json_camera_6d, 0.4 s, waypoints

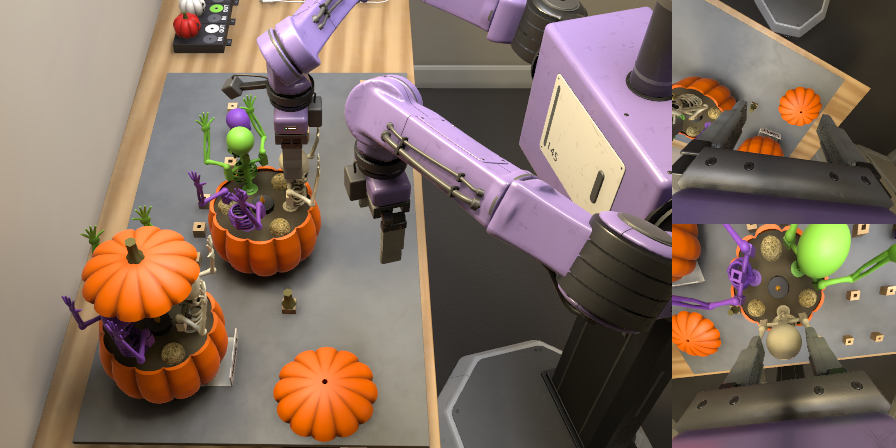R -68 -107 1227, -1 64 77, -3 -77 64, 56. L 60 2 1057, 2 65 76, 25 74 -63, 94. Base. Camera 1100, -2 -65 -76
{"right": {"position": [-0.068, -0.107, 1.227], "rotation": [-0.999, 0.012, -0.029, -0.028, -0.769, 0.639], "gripper": 0.056}, "left": {"position": [0.060, 0.002, 1.057], "rotation": [0.969, -0.199, 0.148, 0.248, 0.736, -0.630], "gripper": 0.094}, "base": [0.000, 0.000, 0.000]}

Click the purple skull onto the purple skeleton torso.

{"right": {"position": [-0.076, -0.162, 1.186], "rotation": [-0.999, 0.011, -0.030, -0.028, -0.763, 0.646], "gripper": 0.056}, "left": {"position": [0.060, 0.002, 1.057], "rotation": [0.969, -0.199, 0.149, 0.248, 0.736, -0.630], "gripper": 0.094}, "base": [0.000, 0.000, 0.000]}
